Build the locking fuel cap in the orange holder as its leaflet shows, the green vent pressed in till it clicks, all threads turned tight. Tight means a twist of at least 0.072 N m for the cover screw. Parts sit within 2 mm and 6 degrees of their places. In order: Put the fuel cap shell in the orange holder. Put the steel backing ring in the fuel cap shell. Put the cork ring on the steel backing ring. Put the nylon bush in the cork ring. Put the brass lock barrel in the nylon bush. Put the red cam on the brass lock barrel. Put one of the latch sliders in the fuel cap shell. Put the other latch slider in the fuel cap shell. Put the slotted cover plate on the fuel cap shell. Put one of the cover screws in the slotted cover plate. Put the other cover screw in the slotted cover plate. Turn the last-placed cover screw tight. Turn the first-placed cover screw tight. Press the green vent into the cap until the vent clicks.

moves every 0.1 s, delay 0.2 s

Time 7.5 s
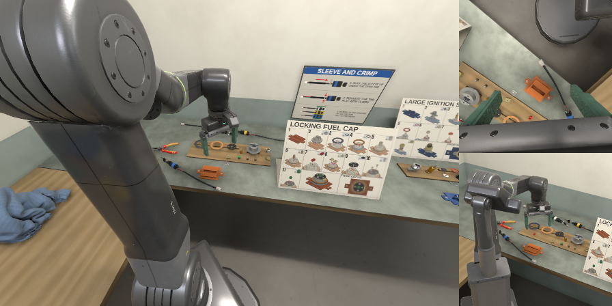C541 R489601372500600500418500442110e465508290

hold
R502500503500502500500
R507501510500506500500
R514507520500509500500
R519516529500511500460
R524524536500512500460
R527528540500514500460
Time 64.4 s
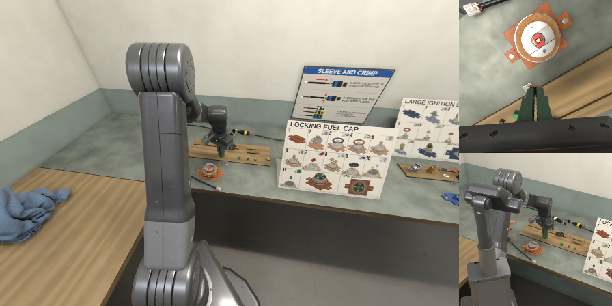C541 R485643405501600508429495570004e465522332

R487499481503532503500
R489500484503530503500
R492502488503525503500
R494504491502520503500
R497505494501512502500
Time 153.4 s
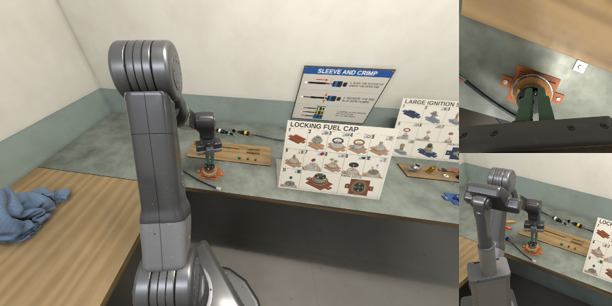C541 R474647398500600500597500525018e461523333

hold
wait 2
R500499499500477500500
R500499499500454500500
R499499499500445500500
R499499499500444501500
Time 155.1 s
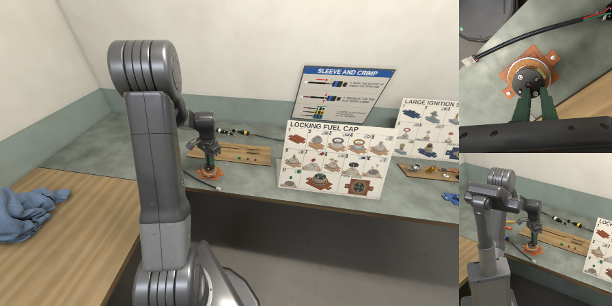C541 R474647398500600500415500553015e461523333

R500499499500444500500
R500500499500444500500
R500500499500444500500
R499499499500444500500
R499499499500444500500
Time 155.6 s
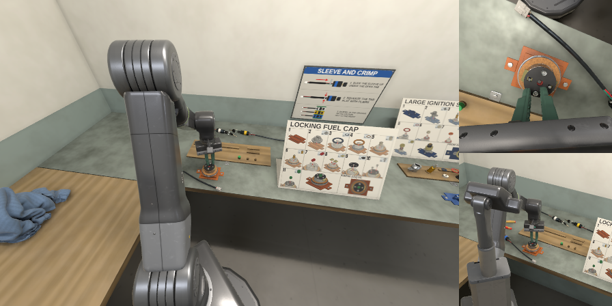C541 R474647398500600500417500444015e461523333

R500499499500444500500
R500499498500444500500
R500499498500444500500
R500499499500444500500
R500499499500445500500
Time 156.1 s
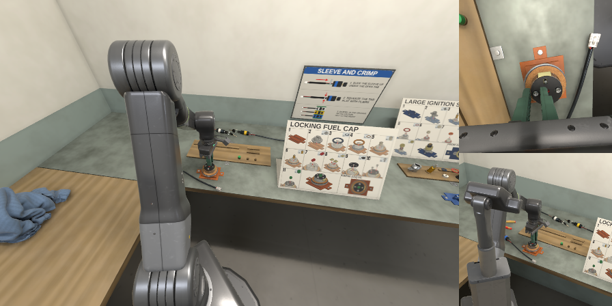C541 R474647398500600500497500400015e461523333

R500499499500445500500
R499499499500444501500
R499500499500444501500
R500500499501448500485
R500499499501467500500
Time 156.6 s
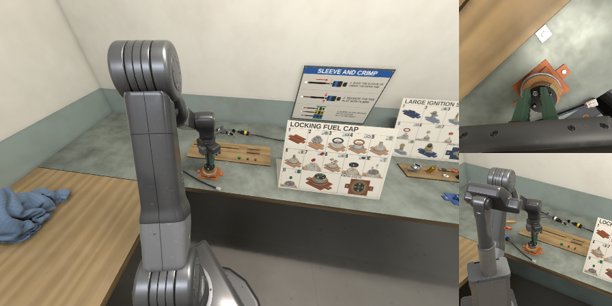C541 R474647398500600499590500456015e461523333

R500499499500488500500
R500499499
hold
hold
hold
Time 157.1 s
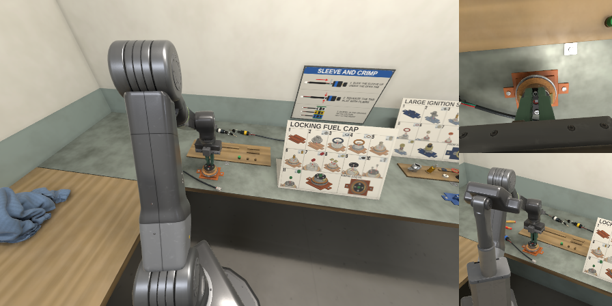C541 R474647398500600500599500484008e461523333

hold
R500499499500523500500
R500499499500546500500
R500499499500555500500
R500499499500555500500
R500499499500555499500
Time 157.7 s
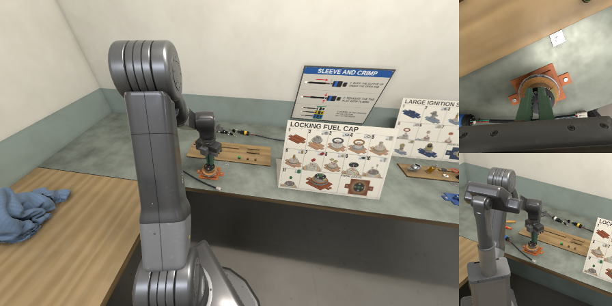C541 R474647398499600500569500428008e461523333

R500499499500556499500
R499499499500556500500
R499499499501556500500
R499499499500555500500
R500499499500555500500
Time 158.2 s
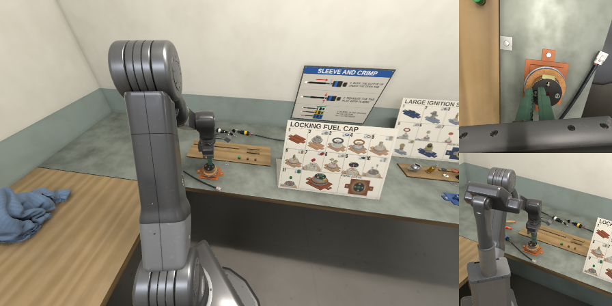C541 R474647398500600500473500404008e461523333

R500499499500556500500
R500499499500556500500
R500499499500556500500
R500499499500556500500
R500499499500555500500
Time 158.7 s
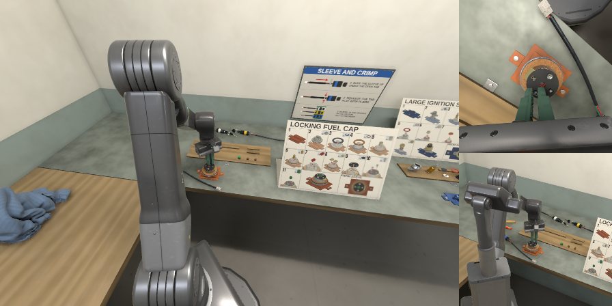C541 R474647398500600500406500465008e461523333

R500499499500555500500
R500499499500556500500
R500499499500556500500
R500499499500555500500
R500499499500555499500
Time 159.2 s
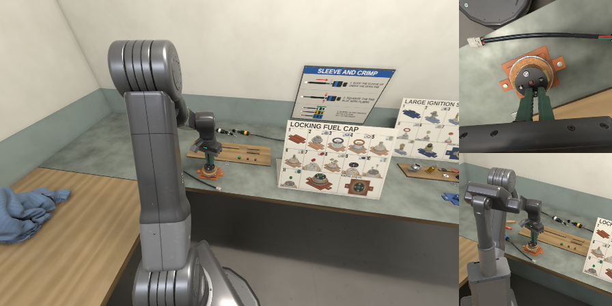C541 R474647398500600500423500563008e461523333

R500499499500556499500
R500499499500556500500
R500499499500556500500
R500499499501556500500
R500499499501555500500
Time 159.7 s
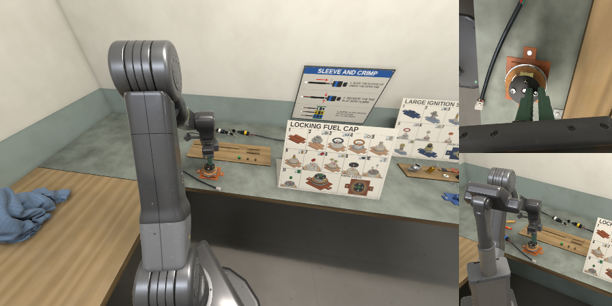C541 R474647398500600499525501597008e461523333

R500499499500556500500
R499499499500556500500
R499499499500552500510
R500499499500533500507
hold
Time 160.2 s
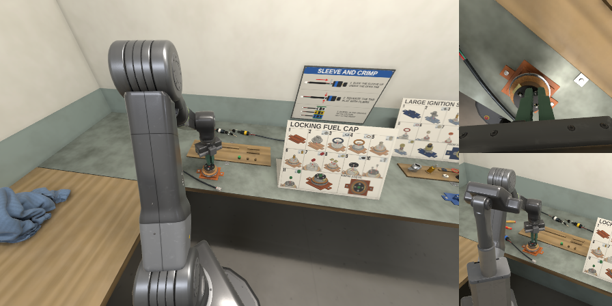C541 R474647398500600500594501533008e461523333

hold
hold
hold
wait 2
R501494500500492499500
R504489501500484499500
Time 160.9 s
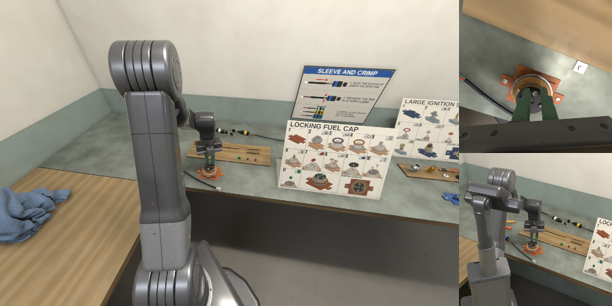C541 R474647398500600500596501529015e461523333

R513489506500477500500
R522493511500473501510
R531497516500470500500
R536499518500467500500
R538500519501465500500
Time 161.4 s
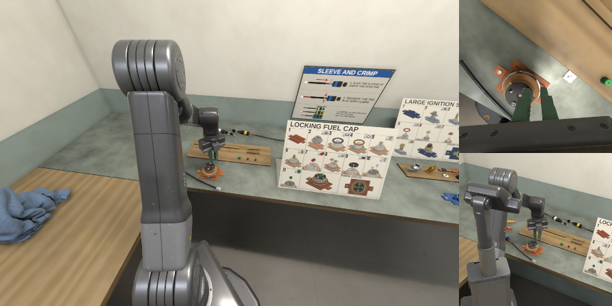C541 R481643402500600499578501562015e465524335

R538500519501464500500
R535500518500464500500
R532502516500465500500
R527505513500468500500
R521508510501471499500
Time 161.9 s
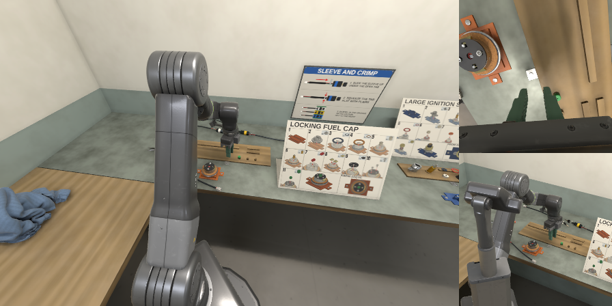C541 R501644412500600500524501597025e474531343

R514511506501475499500
R508513503500480500500
R504510502500489500500
R501507500
R500503499
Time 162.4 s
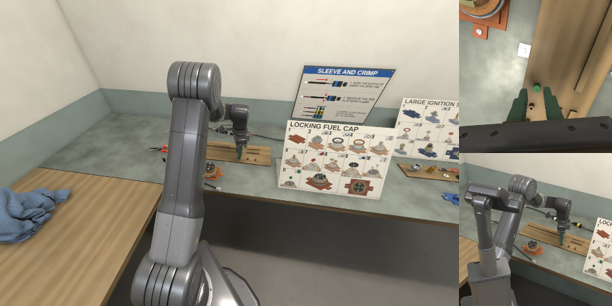C541 R509650417500600500477500597025e479536349

hold
hold
hold
R500503499
R500506499
R500506499
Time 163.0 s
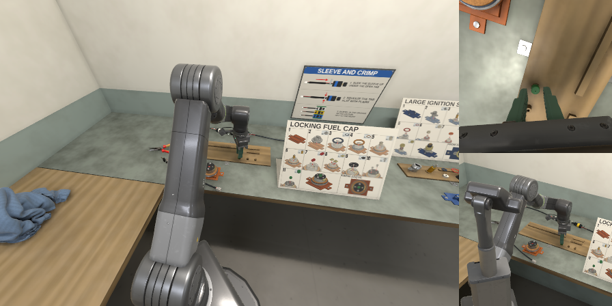C541 R510651417500600500477500597025e479537349

R500503499
R500502499
R500502499
hold
hold
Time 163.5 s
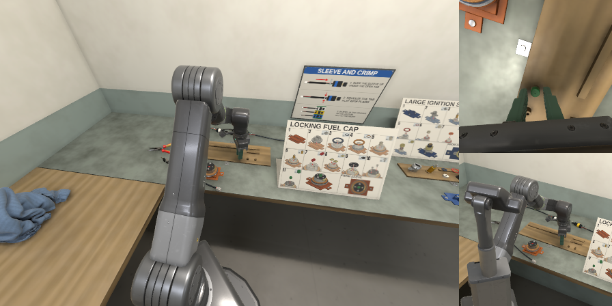C541 R510654417500600500477500597025e479538350

R499499498500500500475
hold
hold
hold
hold
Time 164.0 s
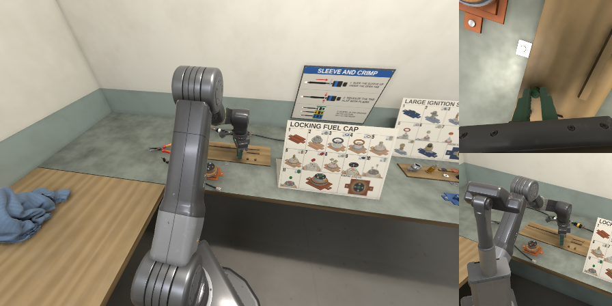C541 R510654417500600500477500597013e479538350

hold
R500492499
R499484498
R493475495
R484470489
R470476480
R458487472
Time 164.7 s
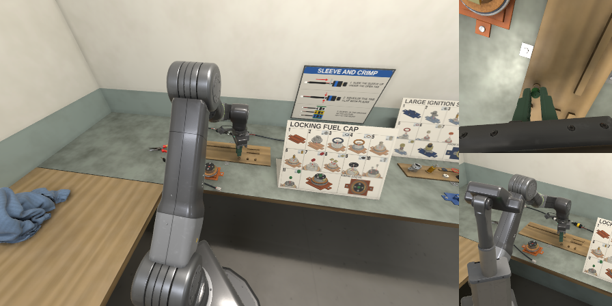C541 R505643414500600500477500597013e476533345

R453494469
R454497469
R459499472
R464500476
R471501481
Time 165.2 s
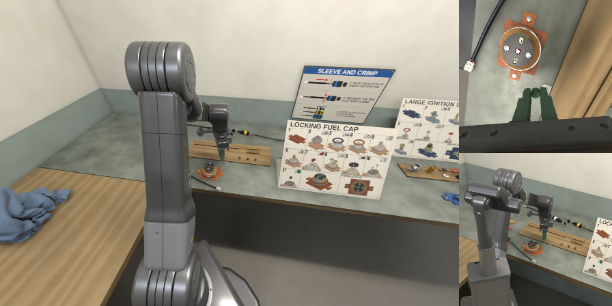C541 R483641400501600500477500597013e465522332

R477503485
R485505490
R493506494
R498504498
R499501499
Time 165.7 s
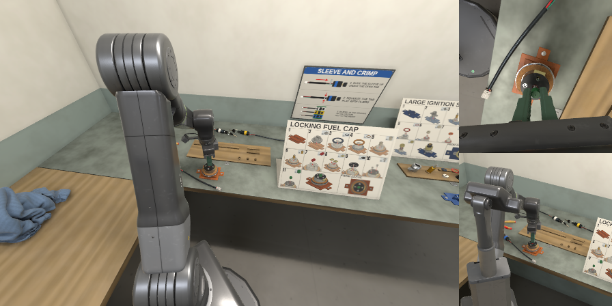C541 R473644393500600500477500597013e461520328

hold
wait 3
R500500499
R500501499
R500501499
R500501499
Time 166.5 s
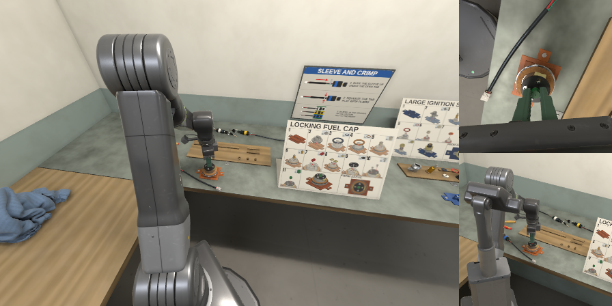C541 R473644393500600500477500597013e460521329

R500502499
R500503499
R500504499
R500504498
R500505498
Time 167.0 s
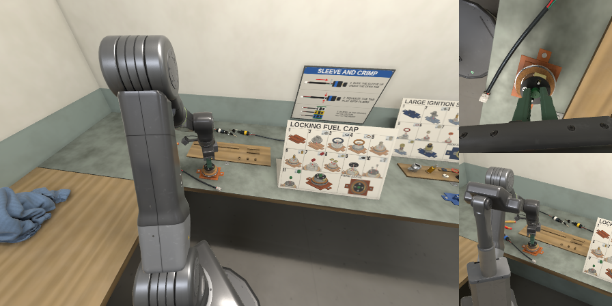C541 R473646394500600500477500597013e460521330

R500507498500501500500
R500508499
hold
R500507499
hold
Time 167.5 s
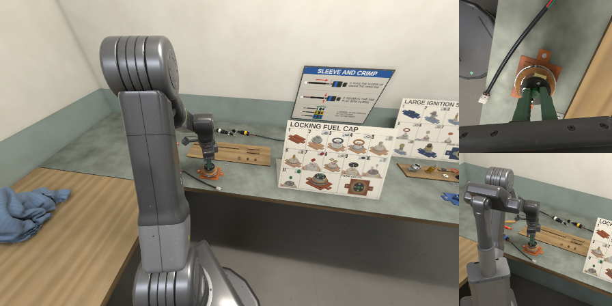C541 R473646394500600500478500598014e460521330

hold
R500504499
R500501499
R500499499
R500497499
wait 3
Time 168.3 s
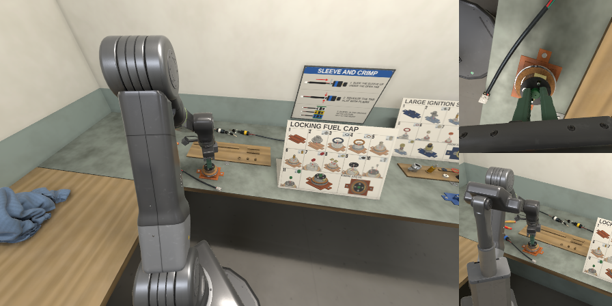C541 R473646393500600500478500598013e460521330

R500499499
R500500499500500500513
hold
hold
hold
hold
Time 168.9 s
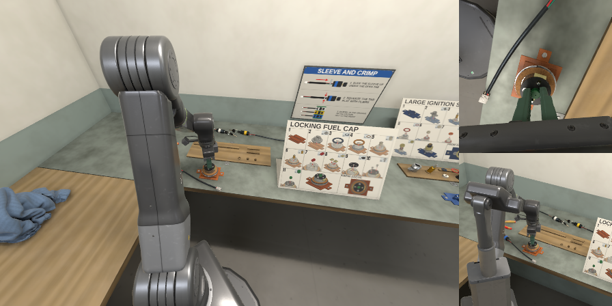C541 R473646393500600500478500598017e460521330

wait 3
R500492498
R500482498
R500471495
R500464492500500500540
R500461490500500500540
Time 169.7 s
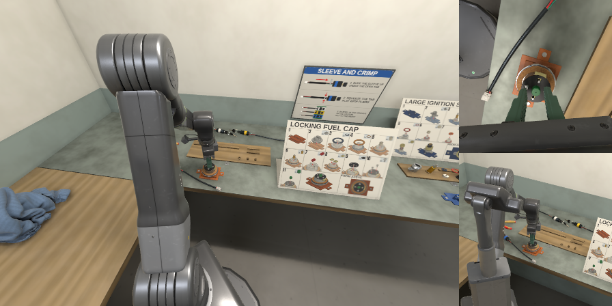C541 R473639393500600500478500598026e461519325

R499463489500500500540
R499469490500500500540
R500476492500500500540
R500483494500500500540
R500489496500500500540
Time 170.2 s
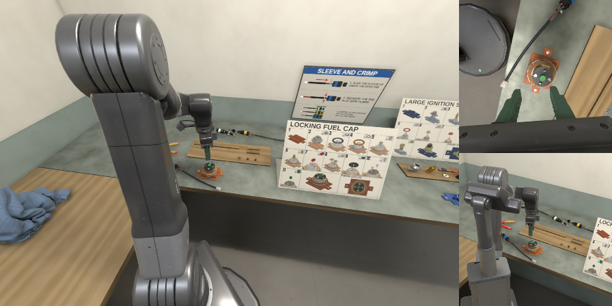C541 R473622388500600500478500598066e462513311

R499494498500500500540
R499498499500500500533
hold
hold
hold
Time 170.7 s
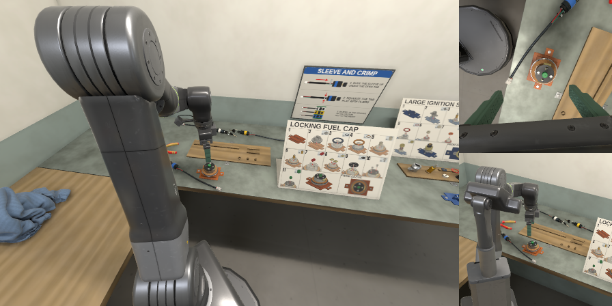C541 R473619387500600500478500598106e462512309

hold
R500499499
hold
hold
hold
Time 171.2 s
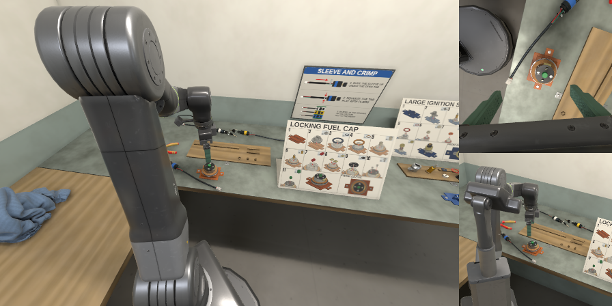C541 R473619387500600500478500598110e462512309

hold
hold
hold
hold
hold
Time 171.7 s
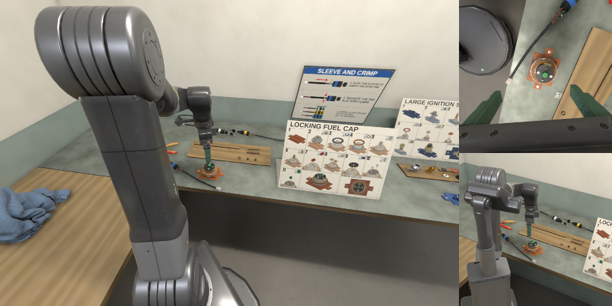C541 R473619387500600500478500598110e462512309

done
